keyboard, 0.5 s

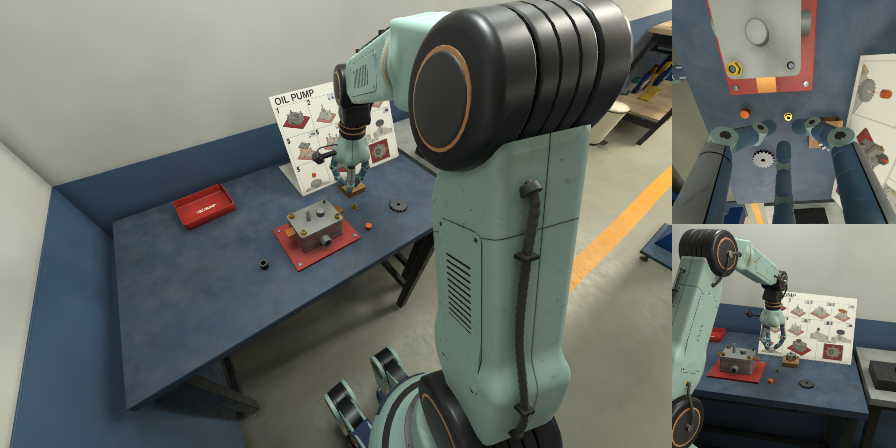R 36 434 518, -1 100 2, 0 -2 100, 22, tips 0 -19 146, 17 9 147, -16 9 146. Camera 554, 0 76 65, 100 0 0

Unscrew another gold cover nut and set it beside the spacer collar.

> a65 r46 s78 e49 j1
